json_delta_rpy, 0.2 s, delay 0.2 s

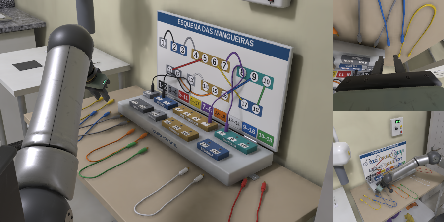R 815 63 89, 53 -22 -82, 38 93 0, 28. Base. Camera -427 -232 639, 90 5 -43, 6 -100 1

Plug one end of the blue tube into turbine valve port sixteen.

{"arm": {"position": {"x": 4.5, "y": -0.8, "z": -11.0}, "rotation": {"roll": 0.4, "pitch": 0.5, "yaw": 0.5}, "grip": 0.21}}
